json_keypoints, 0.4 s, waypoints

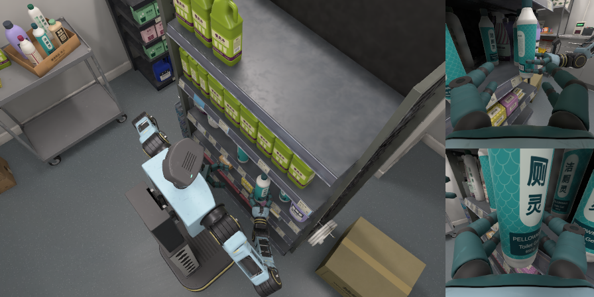R 384 -130 70, 69 73 -1, 73 -69 0, 56, tips 19 -36 130, 19 37 131, -19 35 131, -19 -36 131. L 286 41 119, 63 -78 0, -78 -63 0, 81, tips 19 48 131, 19 -48 131, -19 -48 131, -19 48 131. Base. Camera -105 -503 1655, 28 39 -88, 78 -63 -3
{"right": {"points": [302.2, -217.6, 70.4, 356.8, -104.1, 69.4, 412.2, -156.4, 69.7], "thumb": [18.8, -35.8, 130.5], "index": [18.6, 36.5, 131.2], "middle": [-18.6, 35.3, 131.1], "ring": [-18.6, -35.7, 131.0]}, "left": {"points": [210.9, 134.3, 119.0, 246.7, 9.2, 118.9, 325.2, 72.1, 118.6], "thumb": [18.6, 48.5, 131.2], "index": [18.6, -48.4, 131.0], "middle": [-18.6, -48.1, 130.9], "ring": [-18.6, 48.2, 131.3]}, "base": [0.0, 0.0, 0.000]}

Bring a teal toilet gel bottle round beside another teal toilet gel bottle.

{"right": {"points": [330.1, -155.9, 70.3, 436.3, -92.0, 69.9, 453.9, -151.2, 70.5], "thumb": [18.8, -11.7, 124.2], "index": [18.6, -1.1, 119.3], "middle": [-18.6, -0.6, 119.3], "ring": [-18.6, -0.9, 119.7]}, "left": {"points": [175.5, 156.2, 105.1, 263.3, 60.1, 105.4, 305.6, 151.7, 104.9], "thumb": [18.6, 49.2, 131.2], "index": [18.6, -48.5, 131.0], "middle": [-18.6, -48.2, 130.9], "ring": [-18.6, 48.4, 131.3]}, "base": [0.0, -0.1, 0.000]}
